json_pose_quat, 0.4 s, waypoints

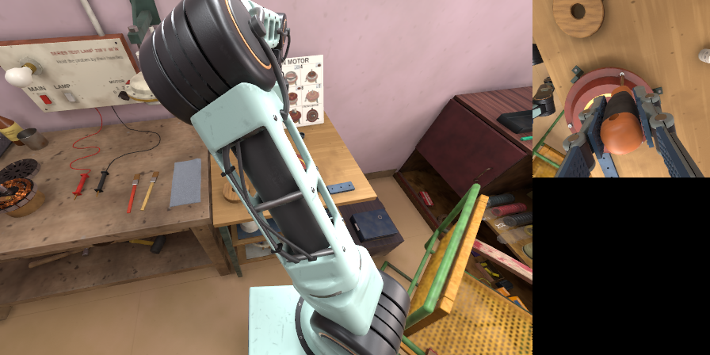R 534 106 226, -1 0 -100, 99 15 -1, 31. Base. Camera -4 132 670, 62 -2 -78, -4 -100 0
{"arm": {"position": [0.534, 0.106, 0.226], "rotation": [0.003, -0.652, -0.758, 0.001], "gripper": 0.031}, "base": [0.000, 0.000, 0.000]}

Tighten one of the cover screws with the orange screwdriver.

{"arm": {"position": [0.533, 0.105, 0.226], "rotation": [0.005, -0.233, -0.972, -0.001], "gripper": 0.001}}
